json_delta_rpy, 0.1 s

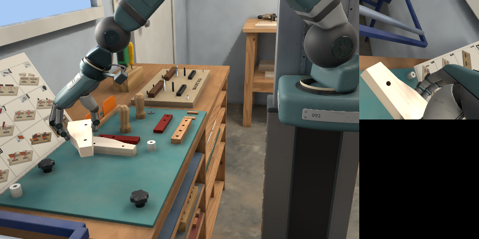R 270 -579 950, -16 -2 -99, 54 -84 -7, 47, tips 16 15 125, 24 76 126, 7 78 125. Base. Camera 932 -167 1284, -89 -23 -39, -24 97 -3

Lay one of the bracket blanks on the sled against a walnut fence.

{"arm": {"grip": 0.34}}
